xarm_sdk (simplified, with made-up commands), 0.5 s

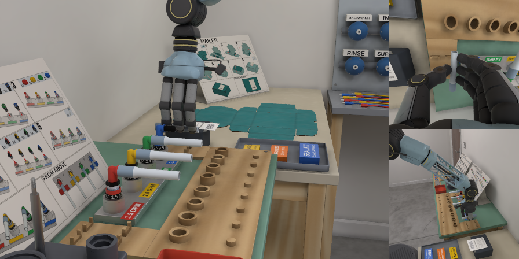R 713 -395 78, 7 16 -98, 36 92 18, 8, tips 0 -17 175, 30 14 178, 0 14 177, -30 15 178. Camera 844 692 375, -14 -95 -28, -99 15 0
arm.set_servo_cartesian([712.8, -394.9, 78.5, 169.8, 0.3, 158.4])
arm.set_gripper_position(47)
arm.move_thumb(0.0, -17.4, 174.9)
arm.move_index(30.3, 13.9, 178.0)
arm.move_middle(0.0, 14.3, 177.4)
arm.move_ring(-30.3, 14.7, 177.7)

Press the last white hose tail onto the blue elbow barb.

arm.set_servo_cartesian([658.6, -320.4, 94.7, 169.9, 0.1, 158.6])
arm.set_gripper_position(0)
arm.move_thumb(0.0, 12.8, 158.4)
arm.move_index(30.3, -3.9, 170.8)
arm.move_middle(0.0, -1.4, 170.4)
arm.move_ring(-30.3, -1.9, 171.0)
